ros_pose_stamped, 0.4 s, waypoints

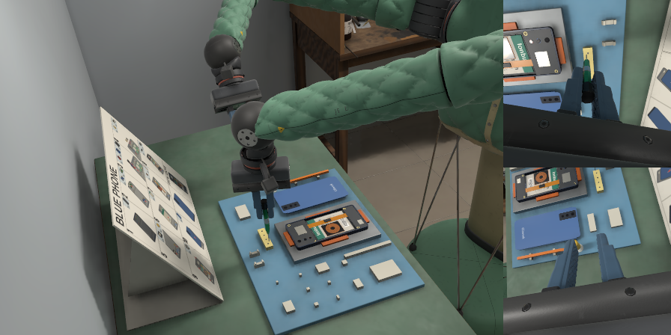R 765 -188 158, 19 68 -71, 96 -26 0, 24. L 859 16 113, 0 0 -100, 83 -55 0, 12. Camera 1265 716 829, -39 -70 -60, -83 55 -10
right_pose: {position: {x: 0.7651, y: -0.1880, z: 0.1578}, orientation: {x: -0.734, y: -0.561, z: -0.305, w: 0.232}}
right_gripper: {position: 0.0243}
left_pose: {position: {x: 0.8593, y: 0.0162, z: 0.1127}, orientation: {x: -0.881, y: -0.473, z: -0.001, w: 0.002}}
left_gripper: {position: 0.0122}

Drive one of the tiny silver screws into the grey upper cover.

right_pose: {position: {x: 0.7651, y: -0.1882, z: 0.1578}, orientation: {x: -0.734, y: -0.561, z: -0.304, w: 0.231}}
left_pose: {position: {x: 0.8621, y: 0.0161, z: 0.1092}, orientation: {x: -0.881, y: -0.473, z: -0.001, w: 0.002}}
left_gripper: {position: 0.0000}
